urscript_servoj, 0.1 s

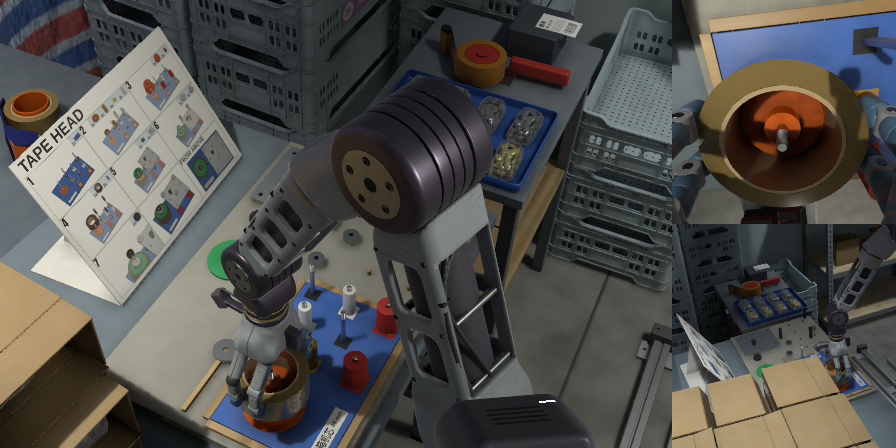R joints 17 13 137 0 29 78, 650 -104 109, 1 0 -100, -8 -100 0, 98, tips 19 -58 147, 18 56 147, -18 57 147, -18 -57 147. Torso joints 334. Base. Camera 232 489 1169, 32 -61 -72, -89 -46 0
servoj([0.2959, 0.2329, 2.3950, 0.0025, 0.5022, 1.3537])
rq_move(57)
set_thumb([0.019, -0.058, 0.147])
set_index([0.018, 0.056, 0.147])
set_middle([-0.018, 0.057, 0.147])
set_ring([-0.018, -0.057, 0.147])
set_torso([0.334])
set_base([0.000, 0.000, 0.0000])

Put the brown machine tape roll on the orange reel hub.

servoj([0.2959, 0.2432, 2.3972, 0.0028, 0.4901, 1.3534])
rq_move(88)
set_thumb([0.019, -0.044, 0.148])
set_index([0.018, 0.034, 0.148])
set_middle([-0.018, 0.034, 0.148])
set_ring([-0.018, -0.035, 0.148])
set_base([0.000, 0.000, 0.0002])
